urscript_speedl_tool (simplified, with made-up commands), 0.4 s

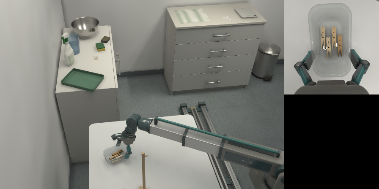R -123 1405 1176, -33 93 -19, -50 0 87, 96. Base. Camera 1388, 0 64 77, 100 0 0

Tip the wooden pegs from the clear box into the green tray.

speedl(in_tool([0.000, 0.000, 0.000, 0.00, 0.00, 0.00]), a=5)
rq_move(31)
set_base([0.000, 0.000, 0.000])
